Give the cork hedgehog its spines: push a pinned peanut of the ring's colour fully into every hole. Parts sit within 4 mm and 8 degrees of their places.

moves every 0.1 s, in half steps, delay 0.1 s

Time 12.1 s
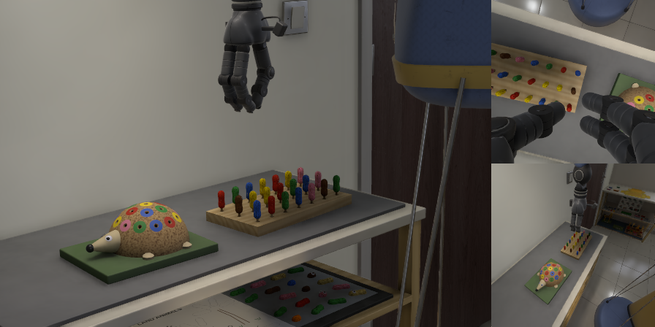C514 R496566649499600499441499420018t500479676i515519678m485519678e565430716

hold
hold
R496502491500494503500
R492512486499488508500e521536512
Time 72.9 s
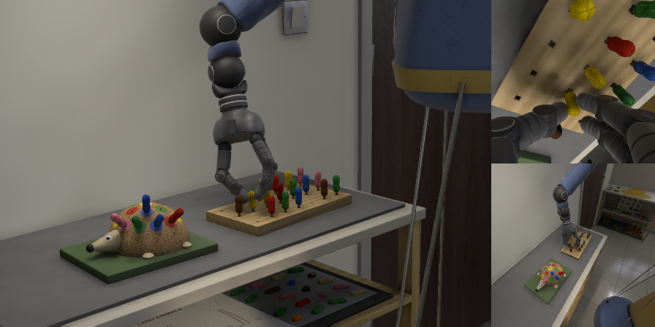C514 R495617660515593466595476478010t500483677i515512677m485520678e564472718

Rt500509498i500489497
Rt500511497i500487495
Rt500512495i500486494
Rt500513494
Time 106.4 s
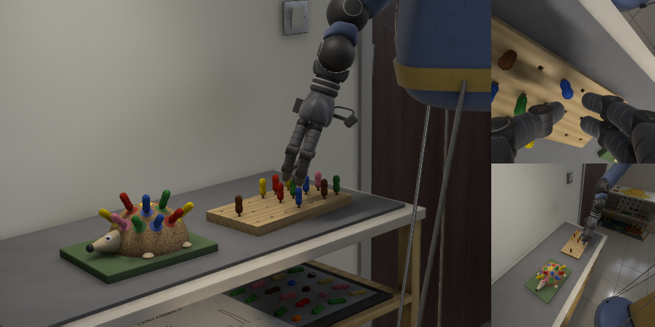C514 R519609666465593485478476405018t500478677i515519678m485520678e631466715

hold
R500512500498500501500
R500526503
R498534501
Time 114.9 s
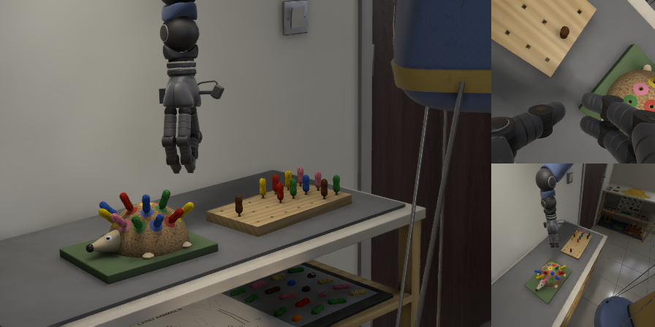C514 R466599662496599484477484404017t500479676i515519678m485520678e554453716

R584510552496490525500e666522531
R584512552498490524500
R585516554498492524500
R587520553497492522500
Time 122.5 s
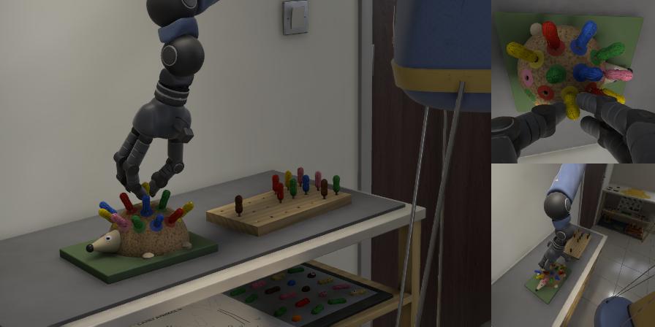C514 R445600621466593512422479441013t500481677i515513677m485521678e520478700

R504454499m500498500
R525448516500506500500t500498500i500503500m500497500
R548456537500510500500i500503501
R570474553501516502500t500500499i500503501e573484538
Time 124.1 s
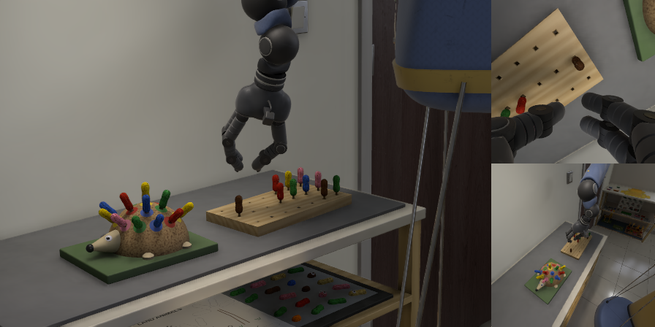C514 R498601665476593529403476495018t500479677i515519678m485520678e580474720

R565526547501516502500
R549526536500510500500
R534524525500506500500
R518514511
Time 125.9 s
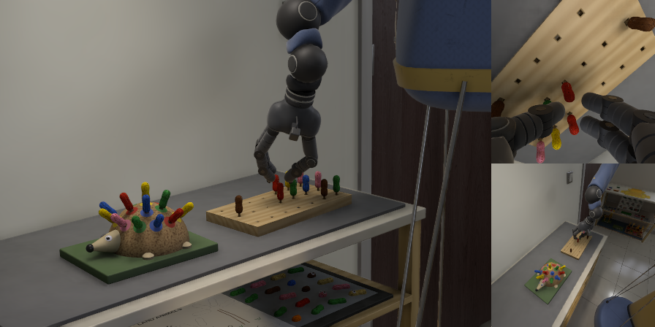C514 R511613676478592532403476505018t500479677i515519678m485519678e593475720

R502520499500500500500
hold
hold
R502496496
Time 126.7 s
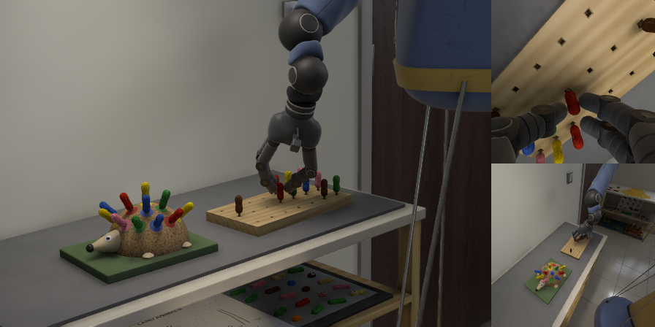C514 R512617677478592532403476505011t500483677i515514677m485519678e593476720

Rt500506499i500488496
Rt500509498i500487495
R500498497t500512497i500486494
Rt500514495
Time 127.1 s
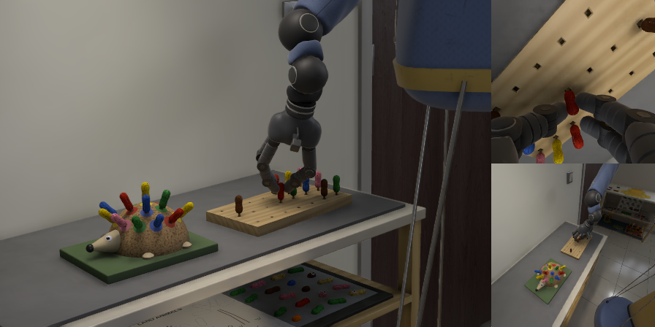C514 R512617677478592532403476505009t500484678i515511677m485519678e593476720

Rt500515493
hold
hold
hold
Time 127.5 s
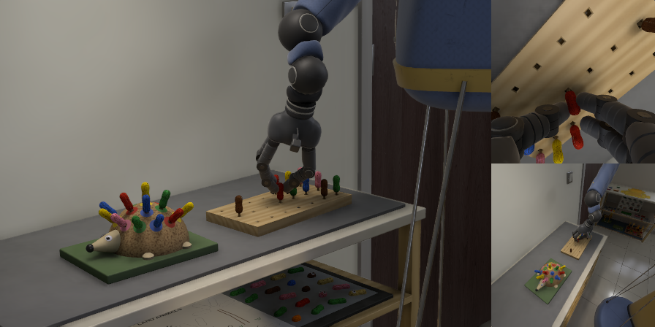C514 R512617676478592531403476505008t500486677i515513678m485519678e593476720

R500476497
R498454494
R481442482498500501500e497480502
R461442464496500505500
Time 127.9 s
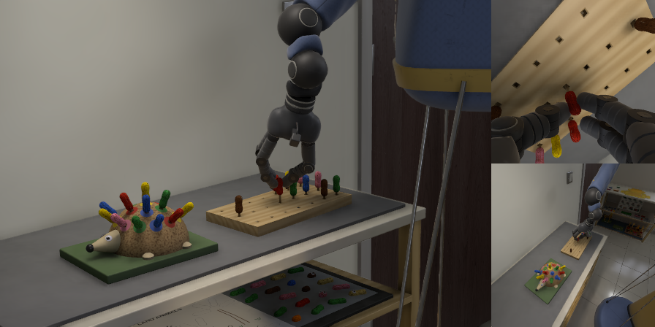C514 R511611676478592531403476505007t500486677i515513678m485519678e593474720

R440446447493500508500
R433458440492500509500
R427464435491500512500
R427468435491502514500e449500498
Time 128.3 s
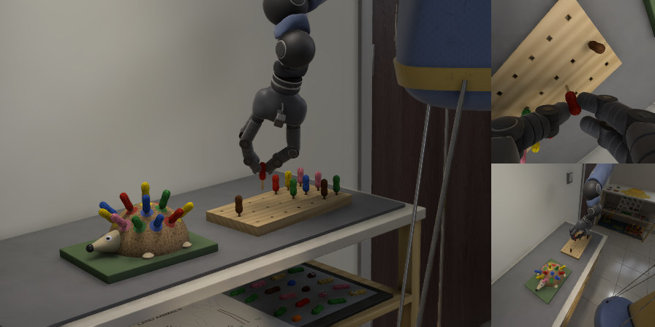C514 R497601664472592526405469506007t500486677i515513678m485519678e583473720

R425470433489500516500
R425474433486500515500
R427476432486500515500
R427478432489500516500
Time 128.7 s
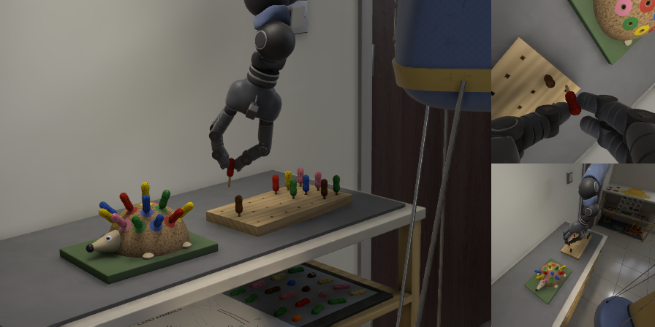C514 R483596652463591519408461509007t500486677i515513678m485519678e571475719

R424480432489500516500e451508492
R425484433490500513500e448510491
R432488439491498512500e453512488
R442496446494498509500e456514488
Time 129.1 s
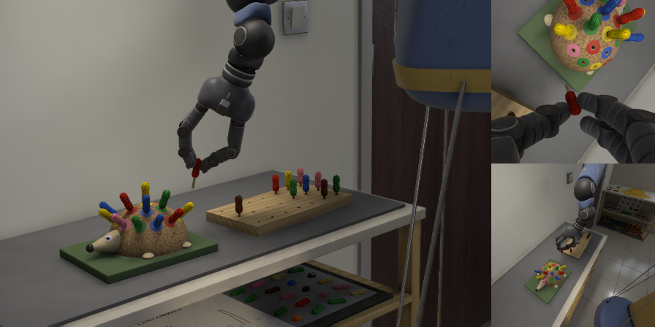C514 R465593636454588512413453513007t500486677i515513678m485519678e557477716

R456504458495500506500
R469510468
R485510484
hold
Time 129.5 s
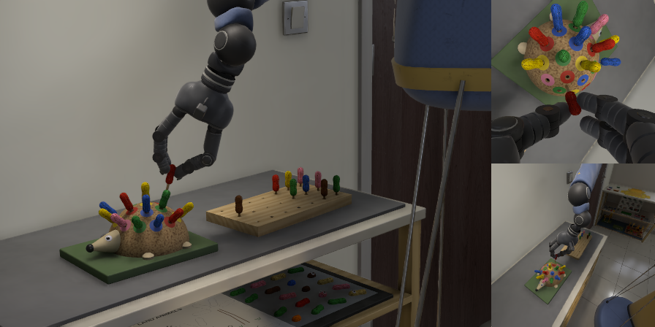C514 R458594630452587510414451514007t500486677i515513678m485519678e549480713

hold
hold
R501504494495498506500
R499510496492498509500
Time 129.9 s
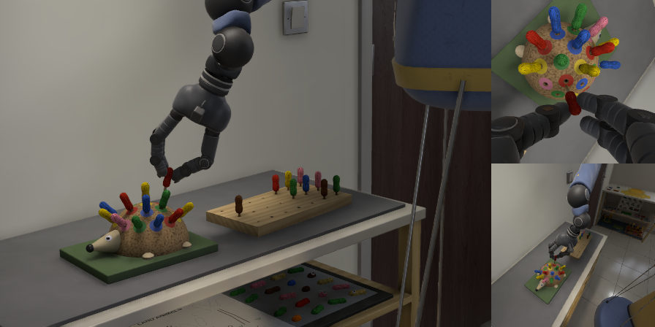C514 R457595630451587509414451514007t500486677i515513678m485519678e552480713

R500512497
R496510495498500504500
R494514492
R493518490
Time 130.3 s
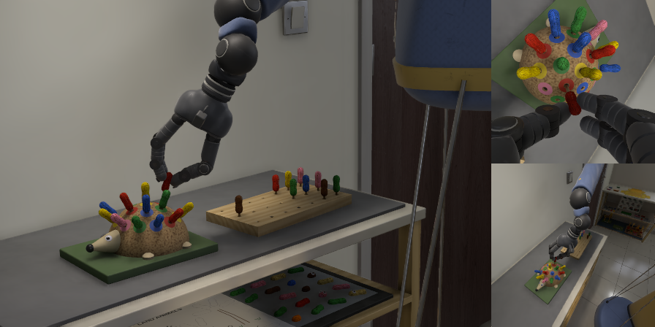C514 R457598630448585506416448515007t500486677i515513678m485519678e555483714

R493520490
R493522490
R495516494
R499508496e498498501
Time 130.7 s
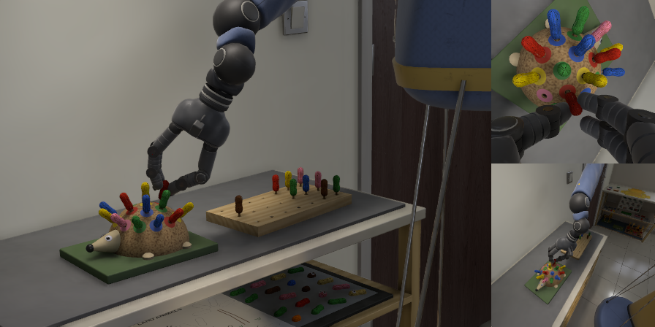C514 R455602628448585506416448515007t500487676i515514678m485519678e553486713

Re501496502
hold
Rt500499500i500493498
R500500497i500498499
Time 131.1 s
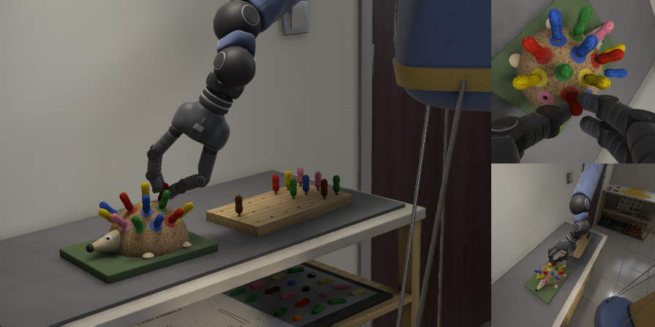C514 R455602628448585506416447515007t500487676i515514678m485519678e553485713

Ri500501500m500501500
R500498497t500499500i500502500m500503500
R502492499t500498500i500503500m500504500
R508474504t500497500i500503500m500503500
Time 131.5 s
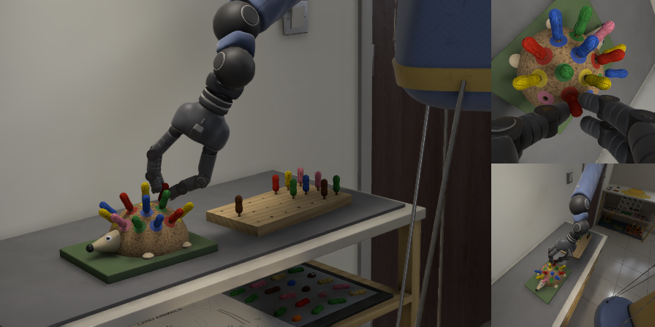C514 R455603628448585506416448515011t500485677i515516678m485521678e553485713

R520458513m500499500
R541456532502502499500m500496500
R563466551504502495500t500497500i500501500m500497500
R578480561504502492500t500497500e592466519
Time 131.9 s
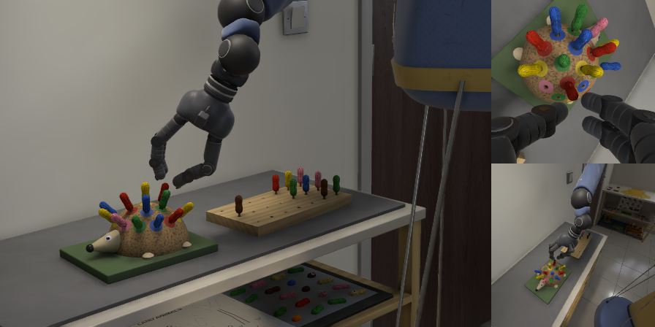C514 R461596633448585507416448515015t500482677i515519678m485521678e564480717

R582492566506504491500e592466519
R581500569507506490500
R581504569509506488500t500499500
R582506566510506487500
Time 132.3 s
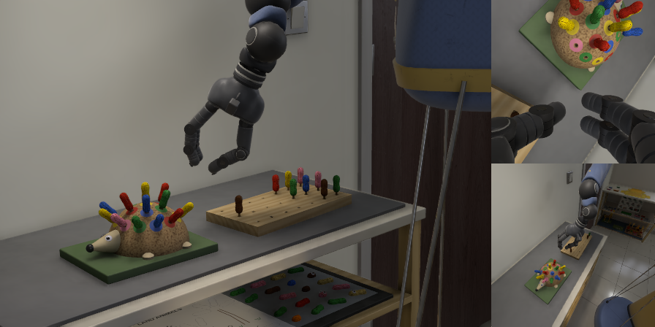C514 R478594648454588512413453516017t500480677i515519678m485520678e582474720

R583508568509506486500
R583508568511508484500
R583510568511508484500
R580512567512508486500
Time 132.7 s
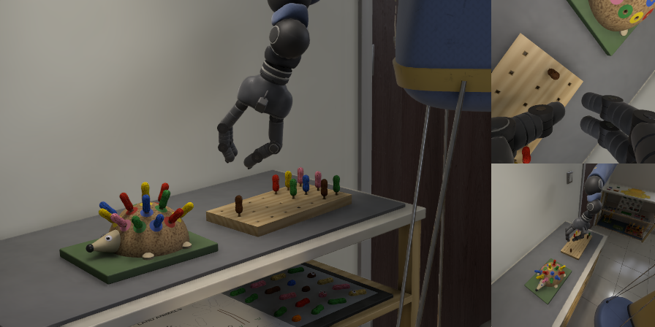C514 R495597663464591520410460517018t500479677i515519678m485520678e597471720

R580514567510508487500
R581514569509508486500
R583516568509506486500
R579516566510506487500
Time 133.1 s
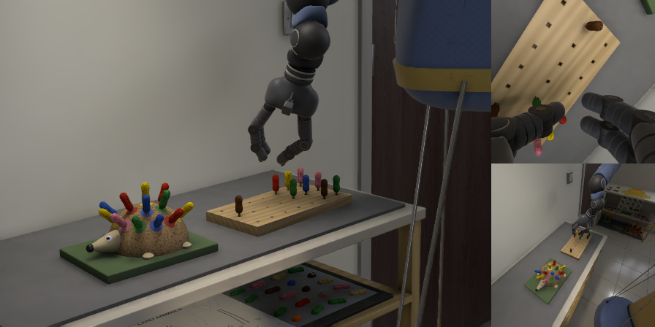C514 R512600679474592527407468519018t500479677i515519678m485520678e611468719

R579518566509506488500
R574520562507504490500
R564522552505504494500
R549526538
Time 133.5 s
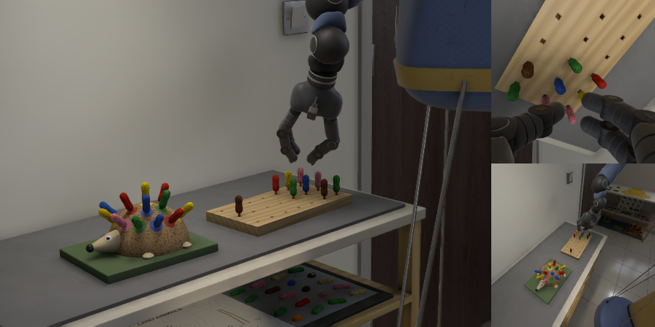C514 R528605693481593533406474521018t500479677i515519678m485520678e623465717

R534524525503502498500
R518514511
hold
R500498497
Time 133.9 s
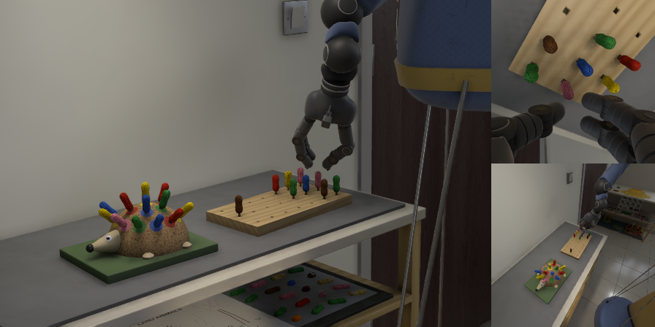C514 R534610698483592535406475521018t500479677i515519678m485520678e626465716

hold
R500498497
R500508497
R500520497499500498500
R500528497
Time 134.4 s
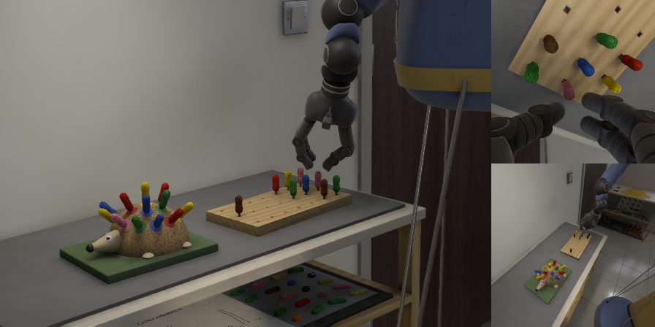C514 R534611698483592535406475522018t500479677i515519678m485520678e624466717

R500530497
R500522497
hold
R502496496
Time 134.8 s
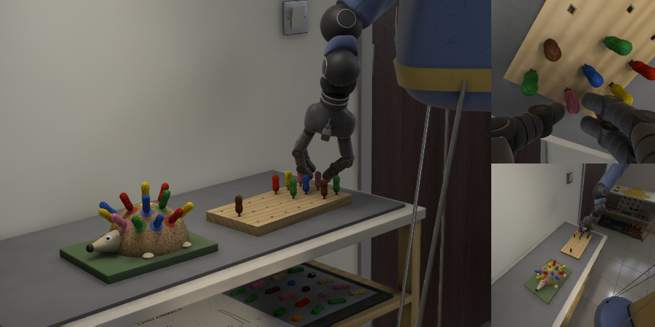C514 R534617698484593534405476522018t500479677i515519678m485520678e622467717

hold
hold
hold
Rt500507500i500489498
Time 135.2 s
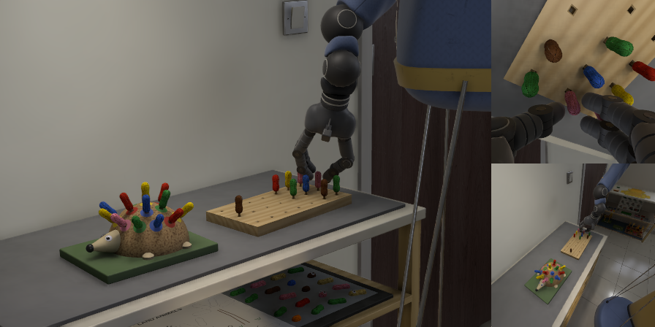C514 R534617698484593534405476522018t500479677i515519678m485520678e622467717

hold
Ri500489497
Rt500505500i500489497
Rt500507499i500487495
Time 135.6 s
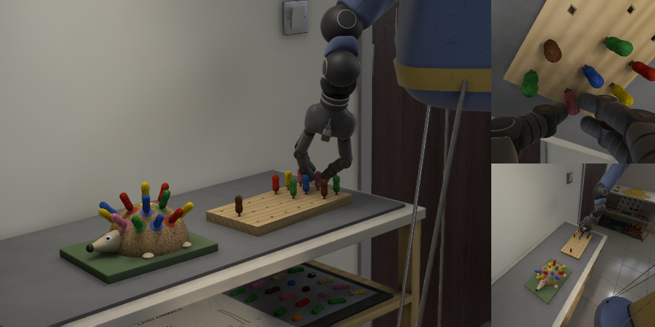C514 R534617698484593534405476522010t500483677i515512677m485520678e622467717

Rt500510497i500487494
Rt500512496i500486493
R500498497t500514494
Rt500515493
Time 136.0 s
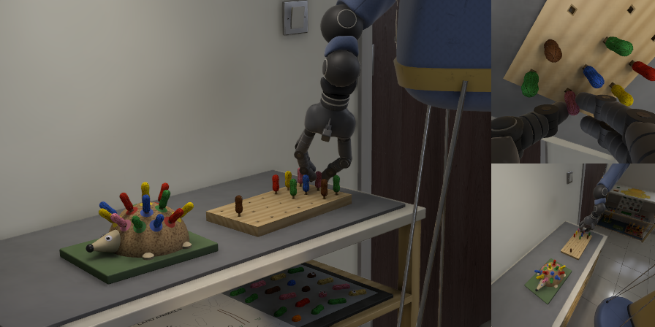C514 R534617698484593534405476522009t500485678i515512677m485520678e622467717

hold
hold
hold
R500474497
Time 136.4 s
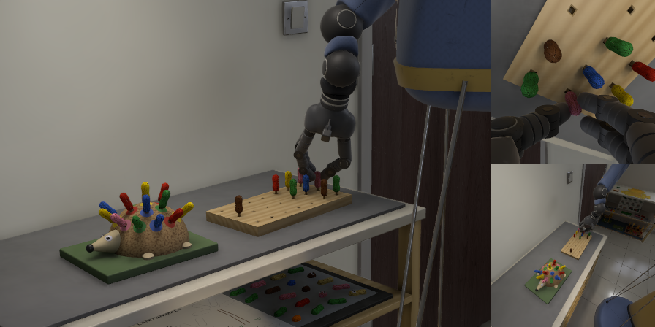C514 R534616698484593534405476522008t500486677i515513677m485520678e622467717

R500450497
R498424494498502504500
R491410484496502508500e561476482
R475412466492504513500
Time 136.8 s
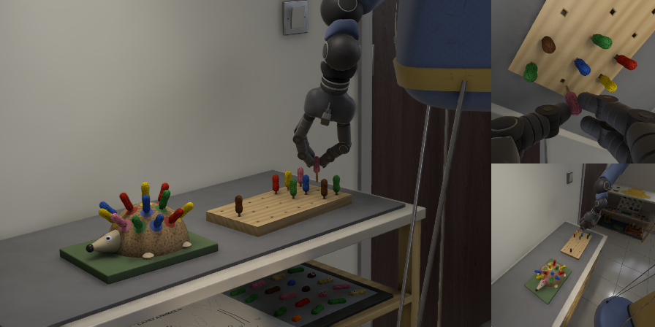C514 R534604697482593533406474523008t500486677i515513678m485520678e630463715

R452420446492504519500
R439446428488504521500
R431474421487506522500
R429490418486506525500
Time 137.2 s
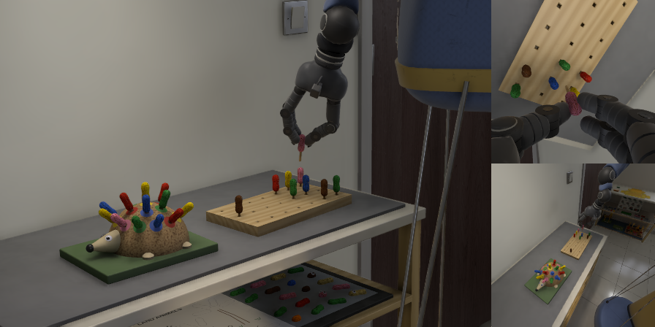C514 R522592683469591526412462528008t500486677i515513678m485520678e630463715

R429496418486506528500
R431502417486506528500
R432506419484506529500
R431510417484506529500
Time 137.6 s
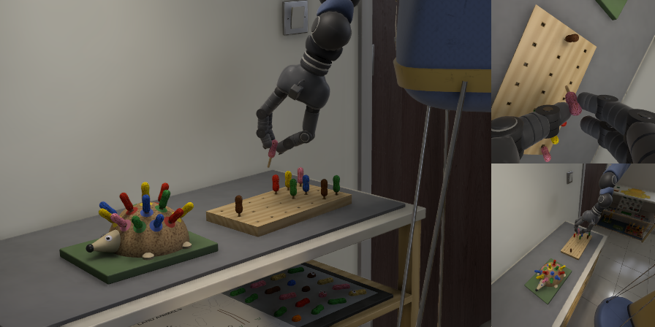C514 R506593667454586519422450537008t500486676i515513678m485520678e621466718

R430512420484504529500e449524508
R426514418484504529500
R426516421486504528500
R429520421486504525500
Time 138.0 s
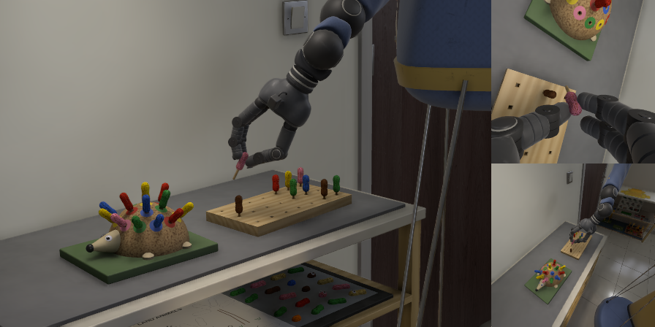C514 R491596650439578513434441546008t500486676i515513677m485520678e605474719

R429522425488504524500
R435522429490504520500e408564494
R442524439494504515500
R451522454496502511500
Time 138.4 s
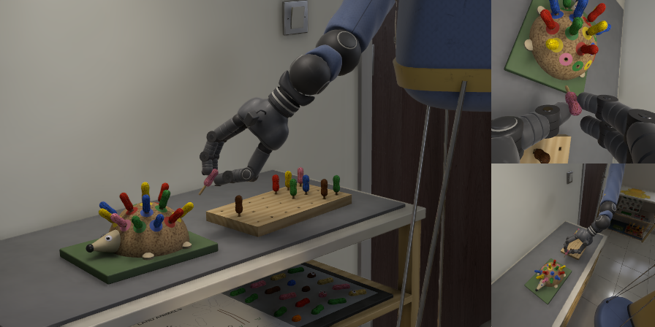C514 R476601636430570509443436552008t500486676i515513677m485520678e586487718

R463520468
R481512482
R496504491500500503500
hold
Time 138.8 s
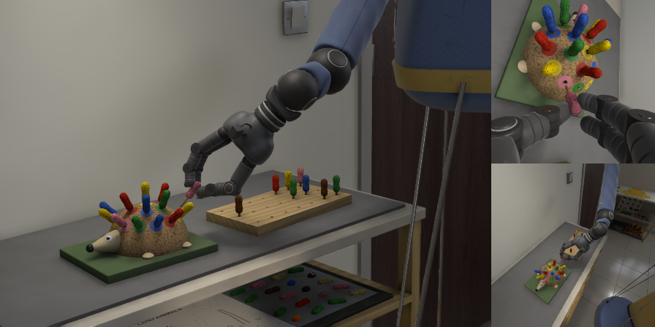C514 R471604632428568508445435553008t500486676i515513677m485520678e579493716

hold
R499506498496498505500
R494512499494496509500
R493512498496498508500
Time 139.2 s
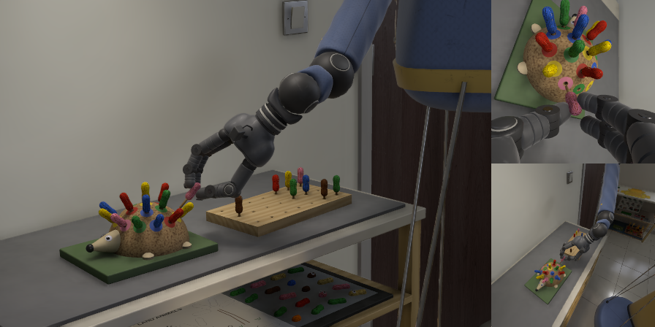C514 R470605632425566506447435554008t500486676i515513677m485520678e580494716

R491510494
R490510493
R487510492
R486514491e479506496
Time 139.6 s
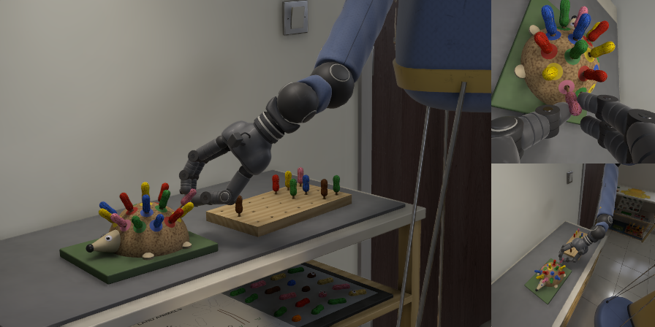C514 R468608631424565505448434554007t500487676i515514677m485520678e577496715

R484516489e476508495
R488510491e486504498
hold
hold
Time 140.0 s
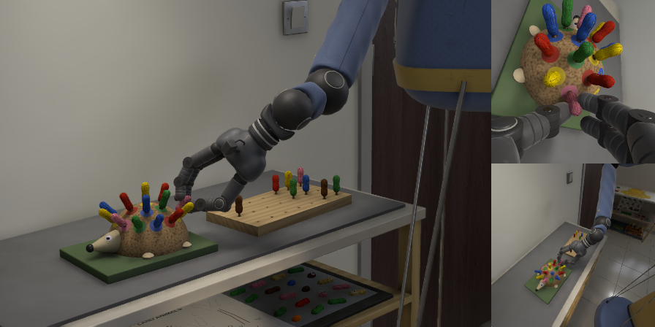C514 R466610630424565505448434554007t500487676i515514677m485520678e574498714

hold
R500498497t500499500i500496499
Rt500499500i500499500
Rt500499500i500501500m500502500
R503494498t500498500i500503500m500503500
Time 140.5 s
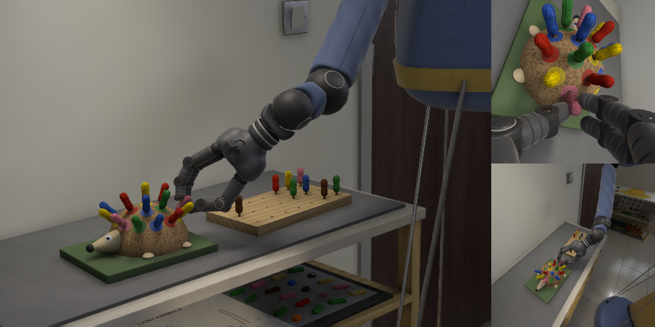C514 R466610630424565505448434554010t500485677i515514678m485520678e574498714

R516482505t500498500i500503500m500503500
R534468515m500501500
R553458530502500493500m500497500
R567454543506500485500t500496500i500501500
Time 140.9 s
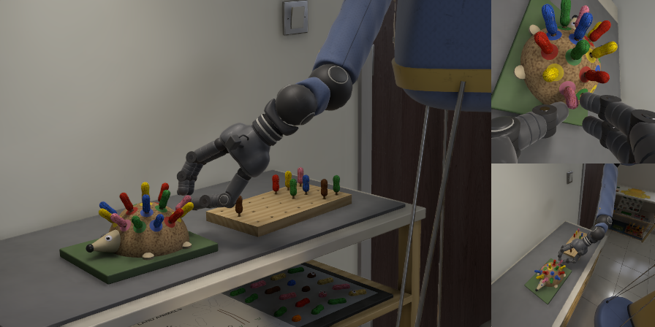C514 R472605633425566506446435554014t500483677i515517678m485522678e582492717

R572462556510500477500i500502500
R571476562514500472500m500499500e572420513
R565486564516500468500
R560490560515500466500
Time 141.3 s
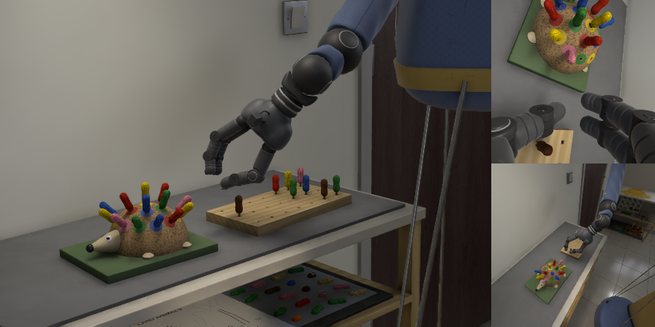C514 R485600644436576511437440549017t500479677i515519678m485519678e597478720

R557494560515502466500
R555494561515502466500
R555496561516502465500
R557500567517502462500
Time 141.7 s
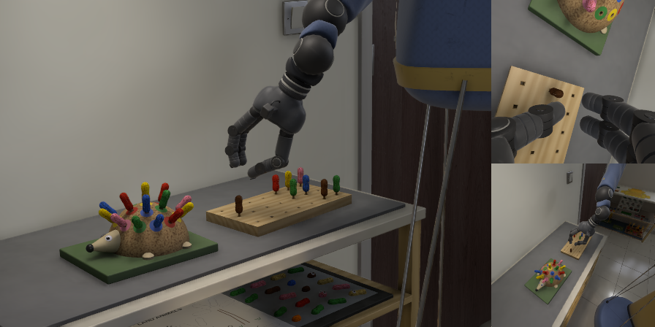C514 R497599657453586519425450544018t500479677i515519678m485519678e600472720

R560504570518502461500
R563506575520502460500e450492503
R564510572518502464500e458490501
R559518568516502468500
